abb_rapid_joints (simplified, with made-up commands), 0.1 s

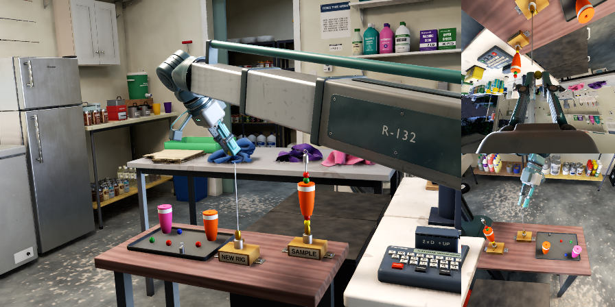R joints 27 99 154 154 -35 -99 87, 663 -452 1063, -28 -50 -82, 87 -50 0, 14. Torso joints 636. Camera 169 520 1229, 45 -88 -16, -89 -45 -5
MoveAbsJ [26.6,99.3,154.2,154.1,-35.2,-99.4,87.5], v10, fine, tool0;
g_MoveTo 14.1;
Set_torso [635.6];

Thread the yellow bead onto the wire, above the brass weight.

MoveAbsJ [26.8,99.3,149.1,149.1,-35.4,-99.5,87.4], v300, fine, tool0;
g_MoveTo 9.9;
